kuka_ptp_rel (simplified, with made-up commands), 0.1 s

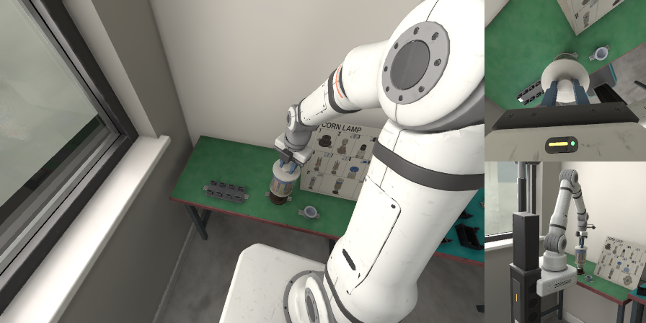R joints -21 15 127 0 37 47, 432 145 974, 1 1 -100, -43 -90 -1, 30. Torso joints 524. Base. Camera -5 173 1547, 58 18 -80, 30 -95 0

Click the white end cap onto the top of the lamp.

PTP_REL {A1 0.01, A2 0.10, A3 -0.10, A4 0.01, A5 0.04, A6 -0.01}
GRIP(45.4)
